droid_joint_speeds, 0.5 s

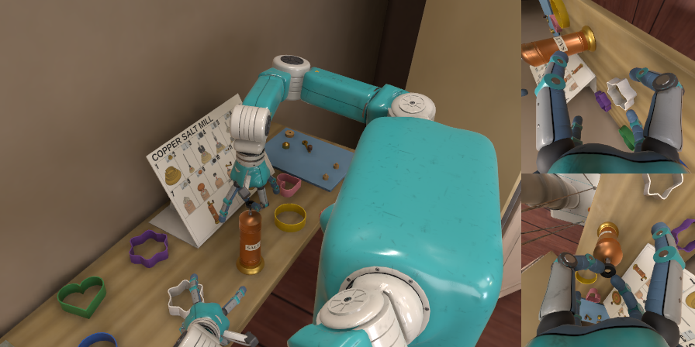R joints 87 36 -65 117 -85 96 -51, 338 -64 1025, 0 0 -100, 86 -51 0, 16, tips 0 -15 111, 76 0 121, 0 14 111, -76 0 121. L joints 60 77 -92 135 29 -12 68, 338 145 909, 28 -77 -58, -66 28 -69, 105, tips 0 46 122, 73 0 123, 0 -73 123, -51 0 123. Torso joints 458. Base. Camera 56 627 1697, 28 -74 -62, -93 -36 1

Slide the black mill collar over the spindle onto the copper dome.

[-0.08, -0.02, -0.07, 0.01, -0.11, -0.05, 0.00, 0.99, 0.000, 0.000, 0.000, 0.000, 0.000, 0.000, 0.000, 0.000, 0.000, 0.000, 0.000, 0.000, 0.00, 0.00, 0.00, 0.00, 0.00, 0.00, 0.00, 0.16, 0.000, 0.000, 0.000, 0.000, 0.000, 0.000, 0.000, 0.000, 0.000, 0.000, 0.000, 0.000, 0.000, 0.000, 0.000, 0.000]
